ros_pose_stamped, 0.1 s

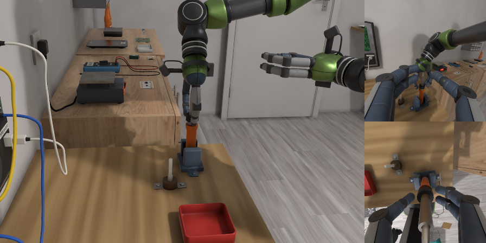R 517 -68 145, 0 -1 -100, 14 -99 1, 40, tips 0 -30 145, 12 28 146, -12 28 146. L 355 -6 307, 93 -37 1, -37 -93 -1, 26, tips 0 22 145, 12 -21 146, -12 -21 146. Camera 544 773 491, 0 -92 -40, -100 -1 4
right_pose: {position: {x: 0.5172, y: -0.0685, z: 0.1446}, orientation: {x: 0.998, y: 0.068, z: -0.001, w: 0.004}}
right_gripper: {position: 0.0401}
right_thumb: {thumb_x: 0.0000, thumb_y: -0.0296, thumb_z: 0.1449}
right_index: {index_x: 0.0115, index_y: 0.0277, index_z: 0.1463}
right_middle: {middle_x: -0.0115, middle_y: 0.0276, middle_z: 0.1461}
left_pose: {position: {x: 0.3546, y: -0.0058, z: 0.3074}, orientation: {x: 0.692, y: -0.136, z: 0.697, w: 0.133}}
left_gripper: {position: 0.0257}
left_thumb: {thumb_x: 0.0000, thumb_y: 0.0221, thumb_z: 0.1452}
left_index: {index_x: 0.0115, index_y: -0.0207, index_z: 0.1461}
left_middle: {middle_x: -0.0115, middle_y: -0.0207, middle_z: 0.1461}

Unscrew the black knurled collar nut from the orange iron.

right_pose: {position: {x: 0.5171, y: -0.0678, z: 0.1441}, orientation: {x: 0.989, y: -0.149, z: 0.000, w: 0.000}}
right_thumb: {thumb_x: 0.0000, thumb_y: -0.0294, thumb_z: 0.1449}
right_index: {index_x: 0.0115, index_y: 0.0278, index_z: 0.1462}
right_middle: {middle_x: -0.0115, middle_y: 0.0277, middle_z: 0.1460}
left_pose: {position: {x: 0.3548, y: -0.0056, z: 0.3074}, orientation: {x: 0.692, y: -0.136, z: 0.697, w: 0.133}}
left_thumb: {thumb_x: 0.0000, thumb_y: 0.0223, thumb_z: 0.1453}
left_index: {index_x: 0.0115, index_y: -0.0210, index_z: 0.1462}
left_middle: {middle_x: -0.0115, middle_y: -0.0210, middle_z: 0.1462}
